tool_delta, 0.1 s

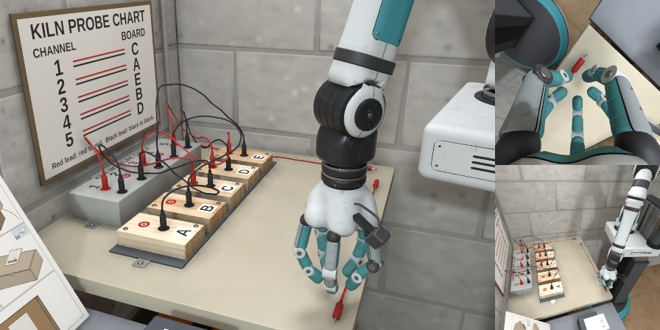R 127 410 583, 0 100 0, -79 0 62, 34, tips 0 -25 147, 24 -8 146, 14 20 147, -15 21 147, -24 -8 147. Base. Camera 468, 0 38 93, 100 0 0

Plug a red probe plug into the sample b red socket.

R502497507500500500499t500500500i500500500m500501500r500501500l500500500 B500500500
